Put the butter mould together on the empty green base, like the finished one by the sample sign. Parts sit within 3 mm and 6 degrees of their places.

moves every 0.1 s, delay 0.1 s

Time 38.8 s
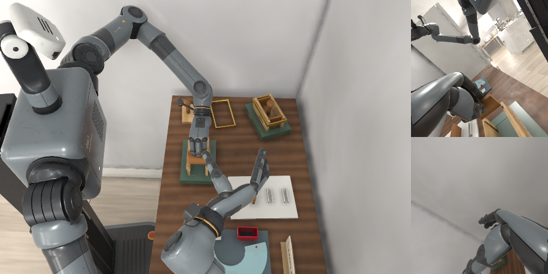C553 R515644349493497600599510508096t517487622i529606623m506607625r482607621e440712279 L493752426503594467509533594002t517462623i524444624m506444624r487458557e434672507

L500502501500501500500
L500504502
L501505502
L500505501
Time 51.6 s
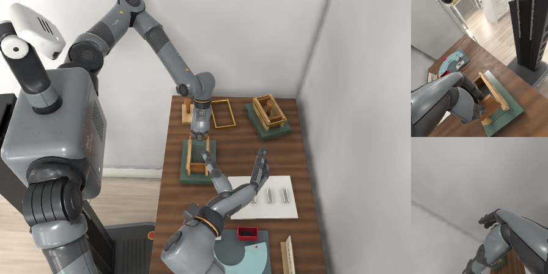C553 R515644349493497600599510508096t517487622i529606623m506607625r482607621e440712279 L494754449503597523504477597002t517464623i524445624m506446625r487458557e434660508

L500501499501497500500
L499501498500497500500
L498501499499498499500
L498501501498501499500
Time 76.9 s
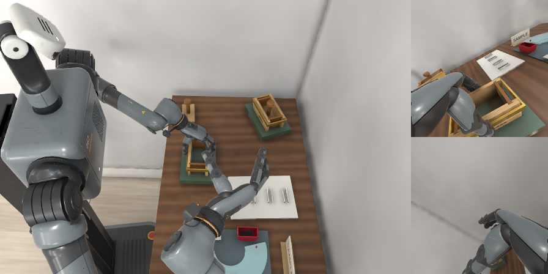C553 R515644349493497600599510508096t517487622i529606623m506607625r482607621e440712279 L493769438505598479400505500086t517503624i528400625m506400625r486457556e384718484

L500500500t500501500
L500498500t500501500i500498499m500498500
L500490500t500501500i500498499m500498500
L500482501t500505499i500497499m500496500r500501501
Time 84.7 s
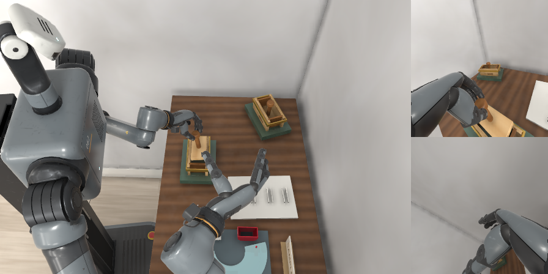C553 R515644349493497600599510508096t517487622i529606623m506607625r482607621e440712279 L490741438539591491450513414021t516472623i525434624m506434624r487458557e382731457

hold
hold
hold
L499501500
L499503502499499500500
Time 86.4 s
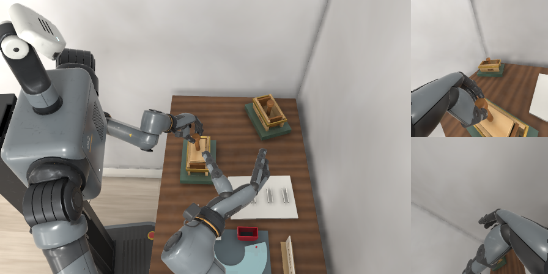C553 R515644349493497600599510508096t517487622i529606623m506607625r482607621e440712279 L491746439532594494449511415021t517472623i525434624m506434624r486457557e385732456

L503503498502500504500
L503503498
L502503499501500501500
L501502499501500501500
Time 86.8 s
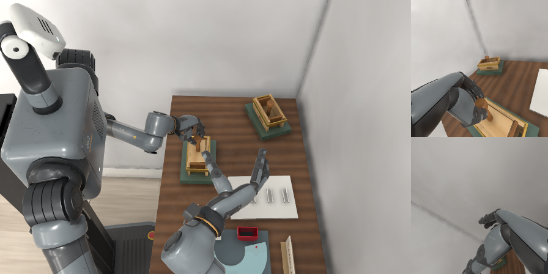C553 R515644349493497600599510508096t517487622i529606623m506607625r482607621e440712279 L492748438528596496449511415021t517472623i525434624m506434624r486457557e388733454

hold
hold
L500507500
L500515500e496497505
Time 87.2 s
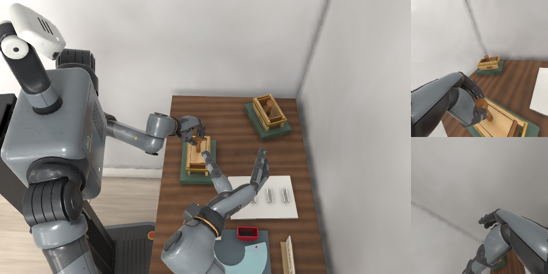C553 R515644349493497600599510508096t517487622i529606623m506607625r482607621e440712279 L493749438527596496449511415021t517472623i525434624m506434624r486457557e388733454

L499518500e495497506
L499519500
L499517500
L500513500
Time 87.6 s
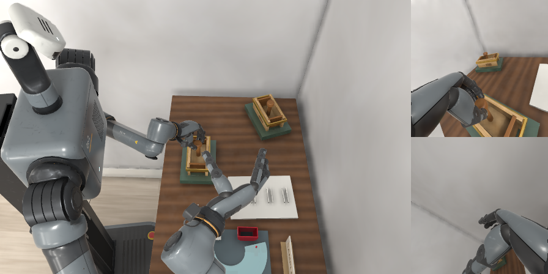C553 R515644349493497600599510508096t517487622i529606623m506607625r482607621e440712279 L493757438527596497449511415021t517472623i525434624m506434624r486457557e386733456

L500508500
L500505500
hold
hold
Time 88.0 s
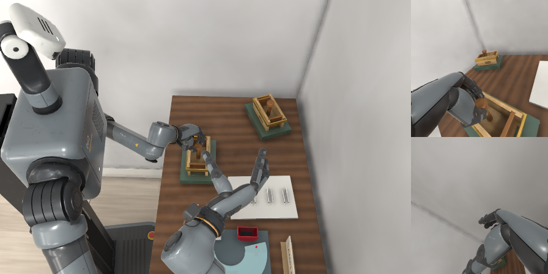C553 R515644348493497600599510508096t517487622i529606623m506607625r482607621e440712279 L493760438528596497449512415021t517471623i525434624m506434624r486457557e386732456

hold
Lt504476491i499513496m500512495
Lt501491498i500504499m500504499
L499501500t500501500i500499500m500499500
L499499500t500501500i500499500m500499500
L499492501t500502500i500498500m500498500
L500484501t500502500i500498500m500498500
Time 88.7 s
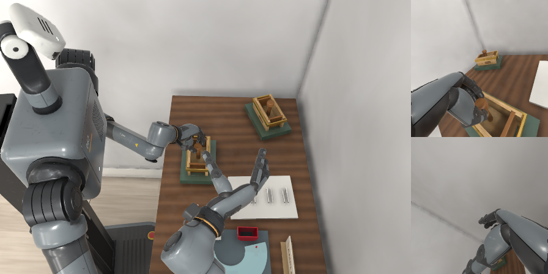C553 R515644349493497600599510508096t517487622i529606623m506607625r482607621e440712279 L492758438527596497449511415025t517474623i525432625m506432624r486457557e386732456

L501477500500501500500t500506500i501495500m500495500r500501501
L505471501500502500500t500511500i501490500m500490500r500501505e512503501
L519469506500506500500t500515500i501485500m500485500r500503507e524504506
L534469512500511500500t500513500r500502507e534503510
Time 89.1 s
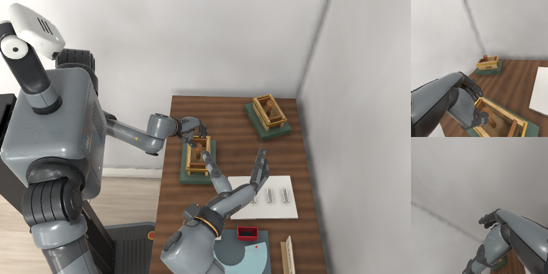C553 R515644348493497600599510508096t517487622i529606623m506607625r482607621e440712279 L496747439527596495445512417045t517483623i526422625m506422625r487459561e392734456

L545474516500516500500r500501505e540501514
L549480517501517499500r500500503e540498517
L546484516505514496500e532495518
L538486513508511492500r500500501e521493517
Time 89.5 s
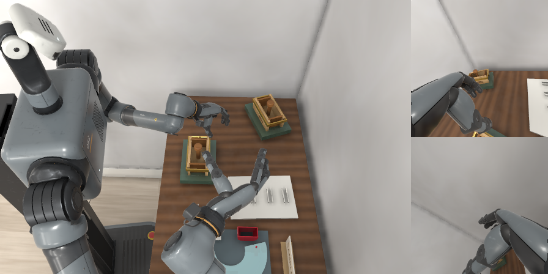C553 R516644349493497600599510508096t517487622i529606623m506607625r482607621e440712279 L516737446527596492428515432060t517491623i527416625m506415624r487460566e409733463

L526491508509507491500e510494514
L516495505508503492500
L509498503505501494500
L504499501502501497500
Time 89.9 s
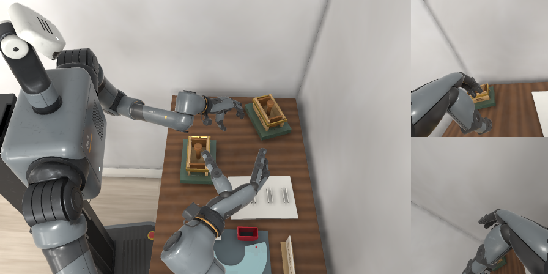C553 R515644349493497600599510508096t517487622i529606623m506607625r482607621e440712279 L525734449537593500426530440060t517492623i527415625m506415624r487460566e412731467

hold
hold
hold
L500500500
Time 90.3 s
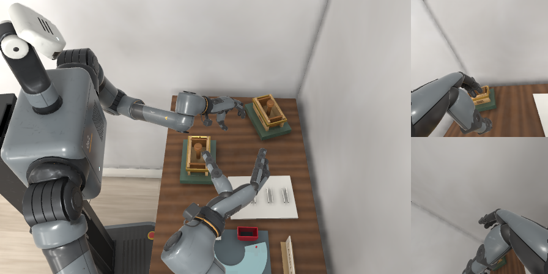C553 R515644349493497600599510508096t517487622i529606623m506607625r482607621e440712279 L526734449538593500426531440060t517492623i527415625m506415624r487460566e412731467

hold
hold
hold
hold
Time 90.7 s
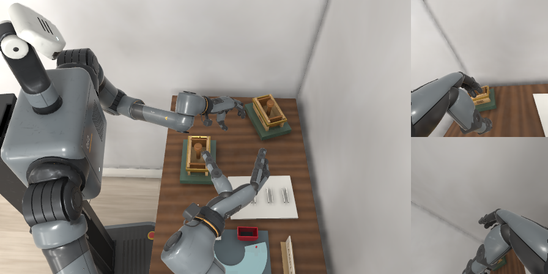C553 R515644349493497600599510508096t517487622i529606623m506607625r482607621e440712279 L526734449538593501426531440060t517492623i527415625m506415624r487460566e412731467

done
